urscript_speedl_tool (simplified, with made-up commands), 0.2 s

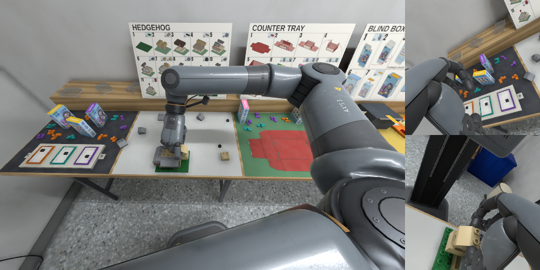R -80 408 265, 1 100 -1, -22 -1 -97, 14, tips 16 25 108, 26 66 110, 6 45 63, -14 42 56. L -459 190 167, 1 100 1, 26 1 -97, 22, tips 18 -20 107, 26 -73 109, 6 -44 75, -13 -40 67. Head -14 51. Camera 494, 0 77 63, 100 0 0

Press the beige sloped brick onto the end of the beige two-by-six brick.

right: speedl(in_tool([0.002, 0.003, 0.030, -0.01, 0.06, 0.07]), a=5)
right: rq_move(254)
right: set_thumb([0.000, 0.000, 0.000])
right: set_index([0.000, 0.000, 0.000])
right: set_middle([0.000, 0.000, 0.000])
right: set_ring([0.000, 0.000, 0.000])
left: speedl(in_tool([0.000, 0.000, 0.000, 0.00, 0.00, 0.00]), a=5)
left: rq_move(195)
left: set_thumb([0.000, 0.000, 0.000])
left: set_index([0.000, 0.000, 0.000])
left: set_middle([0.000, 0.000, 0.000])
left: set_ring([0.000, 0.000, 0.000])
set_head([0.00, 0.00])
